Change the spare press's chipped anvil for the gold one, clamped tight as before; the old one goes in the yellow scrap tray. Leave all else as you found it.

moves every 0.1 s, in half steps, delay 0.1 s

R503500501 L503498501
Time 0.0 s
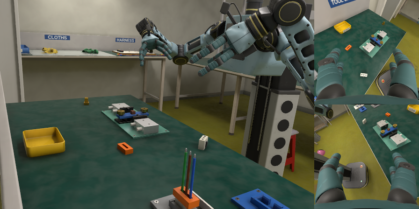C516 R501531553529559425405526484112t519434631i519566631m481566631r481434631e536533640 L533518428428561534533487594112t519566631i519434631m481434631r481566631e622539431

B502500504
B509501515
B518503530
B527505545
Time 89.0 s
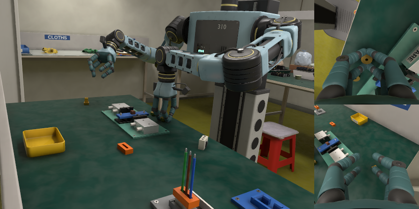C516 R442546526480559421403500524025t519479631i519521631m481521631r481479631e511537614 L511577482500600500446500416000t519506631i519494631m481496629r481504629e556522420

Lt500507500i500494500m500491502r500509502
Lt499508500i500492500m500490501r500510501
Li500492500m500491501r500508501
Lm500494500
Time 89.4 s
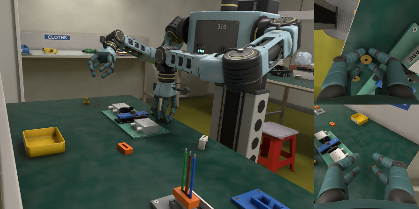C516 R442546526480559421403500524025t519479631i519521631m481521631r481479631e511537614 L511577482500600500446500416010t518513631i519487631m481487631r481513631e556522420

Lt500501500i500498500m500498500r500502500
hold
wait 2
Lt500512500i500489500m500488500r500512500
Lt500514500i500487500m500486500r500514500
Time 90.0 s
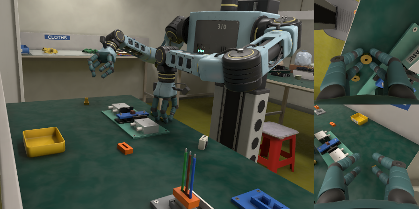C516 R442546526480559421403500524025t519479631i519521631m481521631r481479631e511537614 L511577482500600500446500416018t518517631i519483631m481483631r481517631e556522420

hold
Li500494500m500494500
hold
hold
L503496501
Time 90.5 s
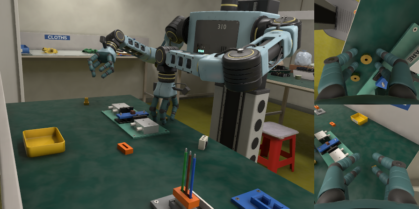C516 R442546526480559421403500524025t519479631i519521631m481521631r481479631e511537614 L511577482500600500446500416040t518528631i519472631m481472631r481529631e556522420

L503488501
L502474499500514500500
L502460499500540500500
L502448499500572500500
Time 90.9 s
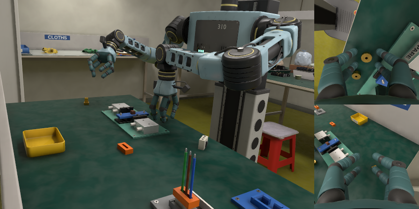C516 R442546526480559421403500524025t519479631i519521631m481521631r481479631e511537614 L511573482500600500439500420040t518528631i519472631m481472631r481529631e556520420

L502442499500600500500
L491444497500618500500
L472452492500628500500
L452466488500632500500
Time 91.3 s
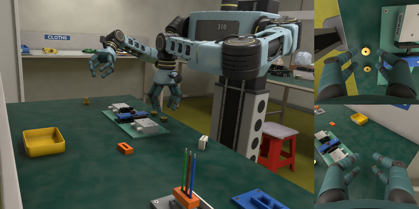C516 R442546526480559421403500524025t519479631i519521631m481521631r481479631e511537614 L510564482500600500404500472040t518528631i519472631m481472631r481529631e553513419

L439478485503632501500
L432488483503634501500
L430490482501632502500
L430492482501624502500
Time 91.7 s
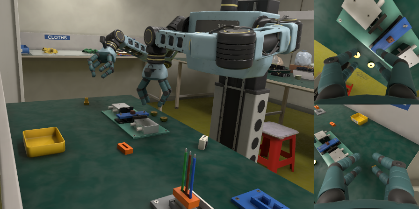C516 R442546526480559421403500524025t519479631i519521631m481521631r481479631e511537614 L498561479501600500413501548040t518528631i519472631m481472631r481529631e549508422

L430492482501606502500
L434498483501578502500
L445506486499544503500
L461512489
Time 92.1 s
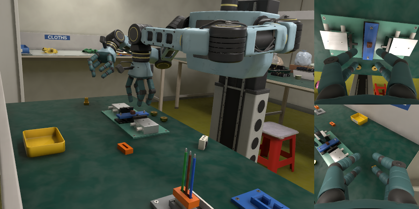C516 R442546526480559421403500524025t519479631i519521631m481521631r481479631e511537614 L486561476501600500448500585040t518528631i519472631m481472631r481529631e545506427

L481516493
L495514497
L500510500501500502500
hold
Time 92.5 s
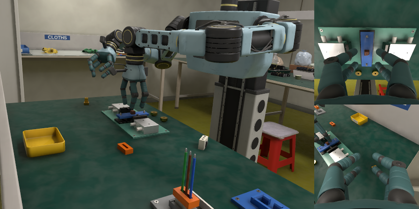C516 R442546526480559421403500524025t519479631i519521631m481521631r481479631e511537614 L484563476500600500449501586040t518528631i519472631m481472631r481529631e544507429

hold
hold
hold
L504512499
L504528499
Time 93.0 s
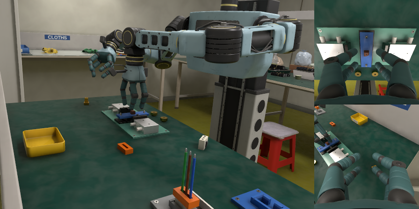C516 R442546526480559421403500524025t519479631i519521631m481521631r481479631e511537614 L484564476500600500449500586040t518528631i519472631m481472631r481529631e544507429

L504540499
L502542499
L503534501
L503524501
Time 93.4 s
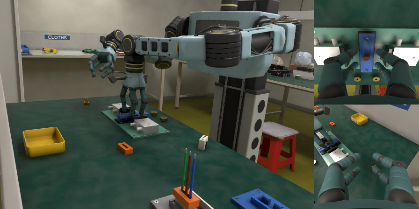C516 R442546526480559421403500524025t519479631i519521631m481521631r481479631e511537614 L484571476500600500449500586040t518528631i519472631m481472631r481529631e544511429

hold
L504506499
hold
hold
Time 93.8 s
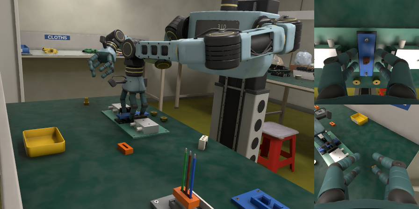C516 R442546526480559421403500524025t519479631i519521631m481521631r481479631e511537614 L484573476500600500449500586040t518528631i519472631m481472631r481529631e545511429

L502498499
hold
Lt500494500i500505500m500505500r500495500
hold
Lt500494500i500505500m500505500r500495500
Lt500499500i500505500m500505500r500495500
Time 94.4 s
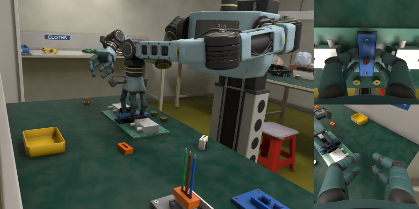C516 R442546526480559421403500524025t519479631i519521631m481521631r481479631e511537614 L484572476500600500449500586032t518524631i519475631m481475631r481525631e544511429

Li500501500m500501500r500495500
Lt500495499i500505499m500505499r500496499
Lt500489496i500514495m500514495r500487495
Lt500483494i500523491m500523491r500478491
L502494499t500483494i500526490m500525490r500476491
L502486499r500477491
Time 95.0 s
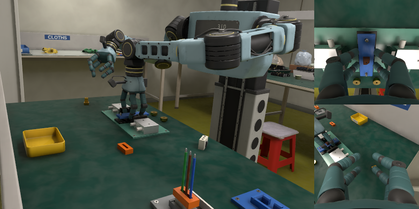C516 R442546526480559421403500524025t519479631i519521631m481521631r481479631e511537614 L484572476500600500449500586028t518521631i519477631m481477631r481522630e544511429

L502474499
L504462501i500525490
R510500491500496500500 L507448496
R520502477502490499500 L515436489
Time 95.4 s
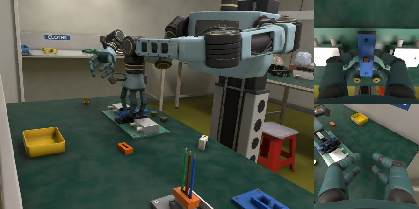C516 R442546526480559421403500524025t519479631i519521631m481521631r481479631e511537614 L484568476500600500449500586028t518521631i519477631m481477631r481522630e544509429

R538504455502480499500 L534440467
R556508432502472499500 L559458442
R570508415503464501500 L580476421
R580510406503460501500e432470492 L589486410
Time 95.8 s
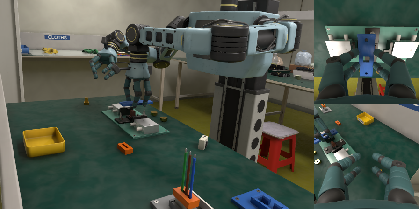C516 R450548516492560420400500509025t519479631i519521631m481521631r481479631e505536613 L491559468499600500449500586028t518521631i519477631m481477631r481522630e552505419

R581510404503458501500 L592490406
R583512403502456499500 L595490408
R583512403502456499500 L595492408
R581514404504458499500e391442452 L593492408
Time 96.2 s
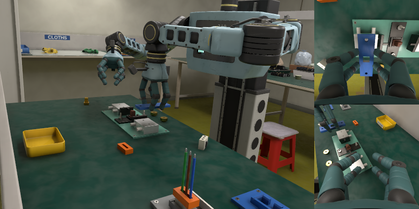C516 R464550499512561422401500484025t519479631i519521631m481521631r481479631e490528610 L507558452499600500449500586028t518521631i519477631m481477631r481522630e569505406

R578514407504460501500e409488430 L583492418
R576514407504460501500e432544404 L566494436
R577516409503460501500 L546496459
R573524412503460501500
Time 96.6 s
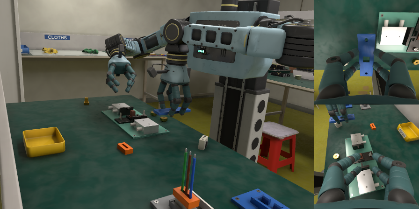C516 R477553483530563428407500462025t519479631i519521631m481521631r481479631e477531596 L518557440499600500449500586028t518521631i519477631m481477631r481522630e584504401

R558532432503468501500 L510498493
R538536459
R518532484
R508522498
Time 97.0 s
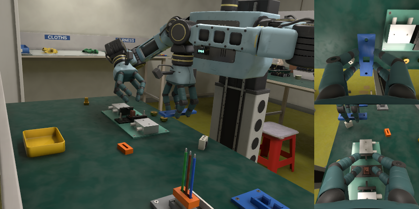C516 R484558474539564434414501450025t519479631i519521631m481521631r481479631e476539585 L519557438500600500449500586028t518521631i519477631m481477631r481522630e586504400

R503512501
hold
hold
hold
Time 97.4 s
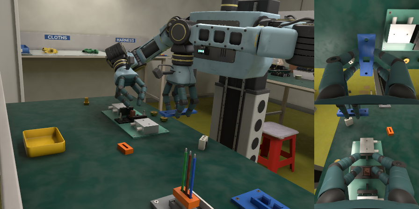C516 R485560474539564434414501450025t519479631i519521631m481521631r481479631e476540585 L519557439500600500449500586028t518521631i519477631m481477631r481522630e586504400

R503500501
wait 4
R501498502
hold
hold
hold
R502516499
R502532499
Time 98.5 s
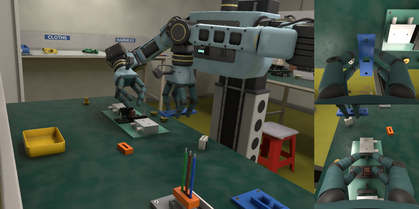C516 R485561474539564434414501450025t519479631i519521631m481521631r481479631e476540585 L519557439500600500449500586028t518521631i519477631m481477631r481522630e586504400

R502538499498500501500
R501534502
R501522502
R501510502500500500500
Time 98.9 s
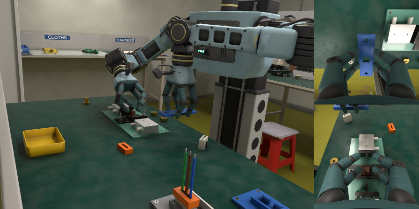C516 R485566474539563433414500450025t519479631i519521631m481521631r481479631e478542585 L519557439500600500449500586028t518521631i519477631m481477631r481522630e586504400

R503502501
R503500501
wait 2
Rt500505500i500496500m500495500r500505500
hold
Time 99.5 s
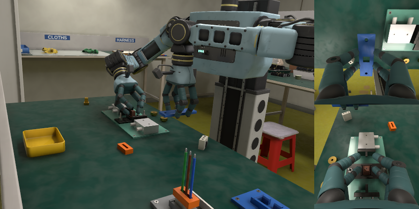C516 R485567474539563433414500450025t519479631i519521631m481520631r481479631e478542585 L519557439500600500449500586028t518521631i519477631m481477631r481522630e586504400

Rt500505500i500496500m500495500r500505500
Rt500505500i500496500m500495500r500505500
Rt500505500i500496500m500495500r500505500
Rt500505500i500496500m500495500r500505500
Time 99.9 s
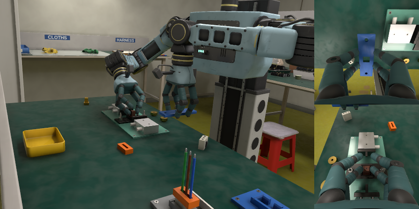C516 R485567474539564433414500450013t519486631i519516631m481514631r481485631e478542585 L519557439500600500449500586028t518521631i519477631m481477631r481522630e586504400

Rt500505500i500496500m500499500r500500499
Rt500505500i500496500m500500499r500500499
Rt500505500i500496500m500500499
Rt500504500i500496500
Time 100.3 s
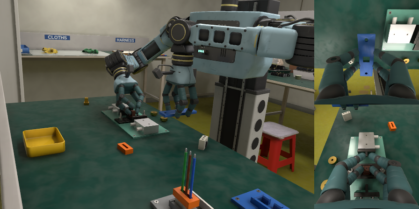C516 R485567474539564433414500450002t519492631i519511631m481514631r481485631e478542585 L519557439500600500449500586028t518521631i519477631m481477631r481522630e586504400

Ri500496500r500500501
Ri500495500r500500501
R503494501i500497500r500501500
R503486501t500505498i500494497m500493498r500507497
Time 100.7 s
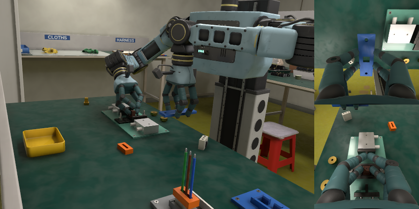C516 R485567474539564433414500450000t519494631i519508632m481514631r481485632e478542585 L519557439500600500449500586028t518521631i519477631m481477631r481522630e586504400

R502472499t500504498i500496497m500495498r500505497 Lt500485495i500526489m500525490
R500458500t500504498i500495497m500495498r500505498
R500452500i500495498
R501454502
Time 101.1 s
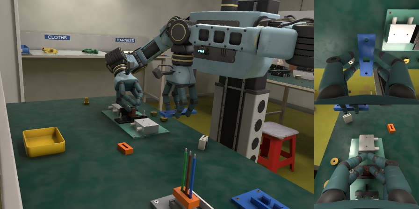C516 R484562474539564433414500450000t519496631i519508631m481513631r481486631e477540585 L519557439500600500449500586028t518522631i519477631m481477631r481522630e586504400

R503466501
Ri500495498
R503492501
hold
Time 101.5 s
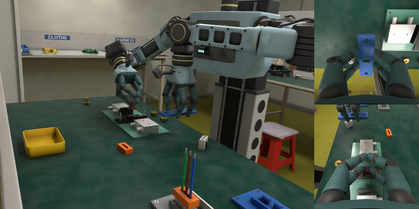C516 R484557474539564433414500450000t519496631i519508631m481513630r481486631e475539584 L519557439500600500449500586028t518522631i519477631m481477631r481522630e586504400

Ri500496498
hold
R499498498t500502499
R490494486500506500500
R475488472500514500500
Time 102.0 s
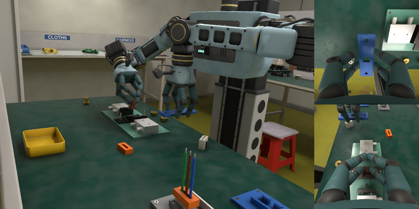C516 R483557473538564433413500451000t519495631i519508631m481513630r481486631e475539584 L519557439500600500449500586028t518522631i519477631m481477631r481522630e586504400

R453486450500524500500
R436486430500534500500
R424488417500540500500
R420492412501544502500
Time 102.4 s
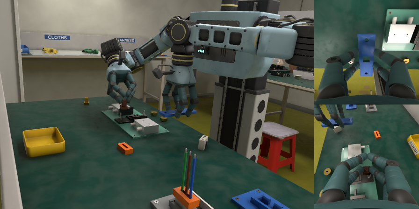C516 R474555463527564428406501465000t519495631i519508631m481513630r481486631e473542575 L519557439500600500449500586028t518522631i519477631m481477631r481522630e586504400

R418496410499546503500
R418498410499546503500
R418498410498546501500
R417496408499546503500
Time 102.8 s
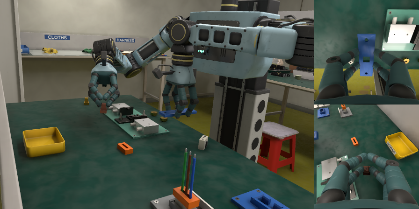C516 R459555447508564423400501490000t519495631i519508631m481513630r481486631e472543560 L519557439500600500449500586028t518522631i519477631m481477631r481522630e586504400

R417498408499546503500
R417496408499546503500
R420498410499546503500
R420498410501546502500t500502499
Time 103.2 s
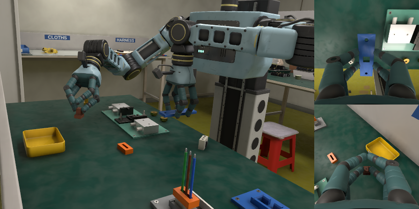C516 R444555431488564424401501516000t519495631i519508631m481513630r481486631e472541544 L519557439500600500449500586028t518522631i519477631m481477631r481522630e586504400

R420500412501544502500i500497499
R426506418499540503500
R443518438499528503500
R463526461499516503500i500497498
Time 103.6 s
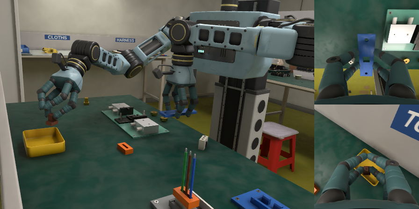C516 R431557417471564429407501538000t519495631i519508631m481513630r481486631e475535526 L520557438500600500449500586028t518522631i519477631m481477631r481522630e586504400

R482520483
hold
hold
R501500502500502500500
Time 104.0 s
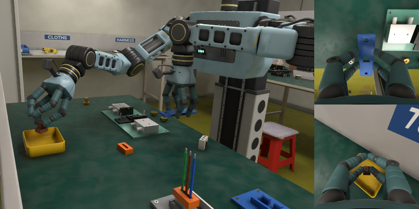C516 R428559414469564429408500540000t519496631i519509630m481513630r481486631e476534523 L520557439500600500449500586028t518522631i519477631m481477631r481522630e586504400

hold
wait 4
R501496504
hold
hold
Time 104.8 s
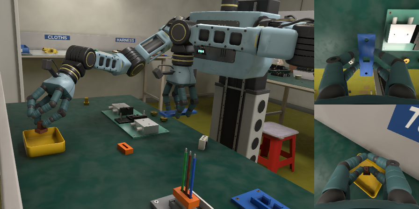C516 R428559414469564430409500541000t519496631i519509630m481513630r481486631e477533523 L520557438500600500449500586028t518522631i519477631m481477631r481522630e586504400

hold
R503514503
R503530503
R503546503
R501548504i500496499
